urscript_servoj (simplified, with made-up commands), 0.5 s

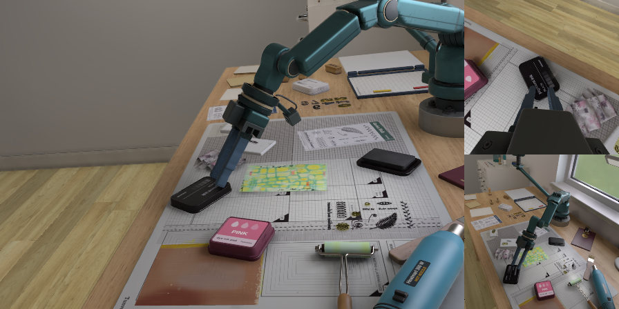R joints -9 65 50 -13 31 20, 538 23 35, 57 -2 -82, -4 -100 0, 25. Camera 712 775 412, -24 -88 -40, -94 31 -12
servoj([-0.1644, 1.1421, 0.8679, -0.2185, 0.5461, 0.3525])
rq_move(175)

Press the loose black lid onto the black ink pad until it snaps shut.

servoj([-0.3376, 1.2747, 0.7531, -0.7282, 0.7504, 1.2618])
